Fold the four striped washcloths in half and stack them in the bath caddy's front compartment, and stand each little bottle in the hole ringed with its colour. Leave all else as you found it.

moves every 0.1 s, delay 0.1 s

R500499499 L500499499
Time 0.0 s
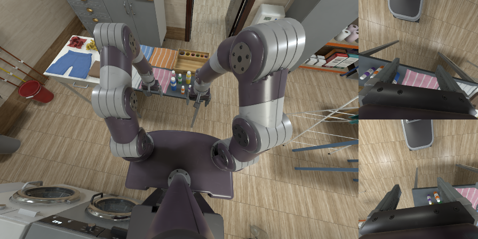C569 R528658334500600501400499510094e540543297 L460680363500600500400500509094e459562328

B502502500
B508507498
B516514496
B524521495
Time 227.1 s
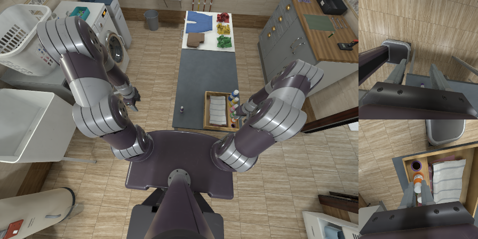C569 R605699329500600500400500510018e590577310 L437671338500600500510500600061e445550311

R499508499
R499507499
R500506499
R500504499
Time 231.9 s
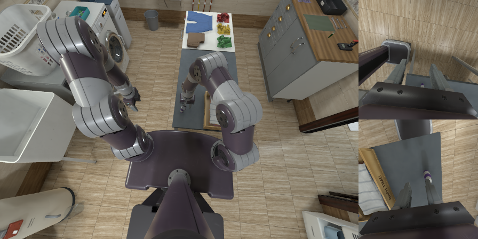C569 R515697351500600500401500510037e527578321 L437671338500600500510500600061e445550311

R487505503
R489506502
R492505501
R495503501
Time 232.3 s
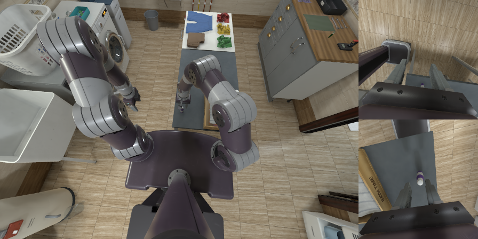C569 R509700352500600499401500510037e523582321 L437671338500600500510500600061e445550311

R498501500
R500500499
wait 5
R502499499
hold
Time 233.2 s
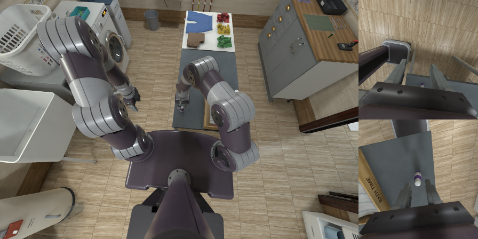C569 R508701353500600500401500510037e522583322 L437671338500600500510500600061e445550311

hold
hold
R501501499
R501504499
R501507499
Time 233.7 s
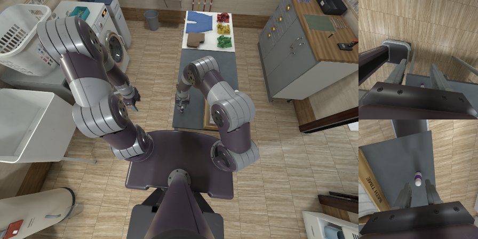C569 R508701353500600500401500510037e523583322 L437671338500600500510500600061e445550311

R501509499
R500510499
R500510499
R501507498
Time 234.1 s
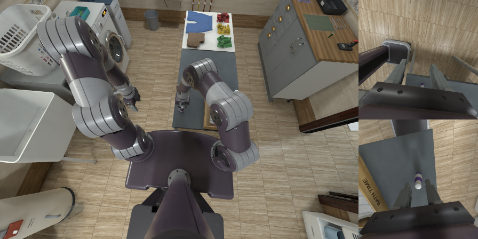C569 R508705353500600500401500510037e522587323 L437671338500600500510500600061e445550311

R501504499
R501502499
hold
hold
